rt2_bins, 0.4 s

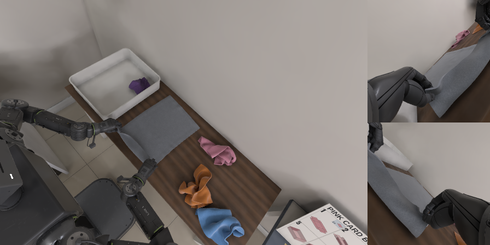R 429 -106 859, 43 12 -89, 86 24 45, 0, tips 13 36 103, 18 48 105, 3 46 104, -11 43 103, -24 44 92. L 432 152 859, 43 -13 -89, -86 25 -45, 1, tips 11 -34 104, 18 -48 105, 3 -47 105, -10 -43 102, -24 -44 92. Base. Camera 290 -314 1828, 40 24 -89, 69 -71 13

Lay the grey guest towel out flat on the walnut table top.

0 107 128 114 127 132 138 255 128 128 128 128 128 128 128 128 128 128 128 128 128 128 128 113 129 113 130 132 117 255 128 128 128 128 128 128 128 128 128 128 128 128 128 128 128 128 128 128
